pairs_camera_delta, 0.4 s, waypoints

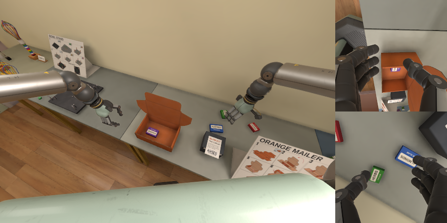R 401 30 720, 0 58 82, -90 35 -25, 75, tips 0 -47 145, 23 46 146, 0 46 147, -23 46 147. L -294 42 714, 29 53 79, 38 -83 41, 43, tips 0 31 145, 23 -30 147, 0 -30 147, -23 -30 147. Base. Head -5 54. Camera 759, 0 -58 -81

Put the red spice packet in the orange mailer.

R: position x=+138 y=+22 z=+45 rotation rx=+0.1 ry=+6.7 rz=+8.8 grip=+1 thumb thumb_x=+0 thumb_y=-1 thumb_z=+0 index index_x=+0 index_y=+0 index_z=+0 middle middle_x=+0 middle_y=+0 middle_z=+0 ring ring_x=+0 ring_y=+0 ring_z=+0 | L: position x=+0 y=+0 z=+0 grip=+1 thumb thumb_x=+0 thumb_y=+0 thumb_z=+0 index index_x=+0 index_y=+0 index_z=+0 middle middle_x=+0 middle_y=+0 middle_z=+0 ring ring_x=+0 ring_y=+0 ring_z=+0 | base forward=+0 left=+0 turn_left=+0.0
